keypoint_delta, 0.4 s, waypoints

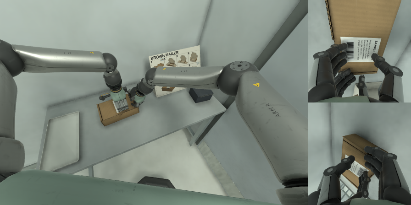R -134 575 486, -42 84 35, 65 55 -53, 22, tips 0 -21 145, 23 20 147, 0 18 146, -23 20 147. L -208 580 460, -7 99 13, -44 -15 89, 63, tips 0 40 145, 23 -38 147, 0 -41 146, -23 -41 146. Base. Camera 665, 0 78 63, 100 0 0

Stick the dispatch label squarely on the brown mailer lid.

R501507500487489511513511490t500500500i500500500m500520504r500500500 L489503531501500498497500506t500501500i500500500m500502500r500502501 B500500500
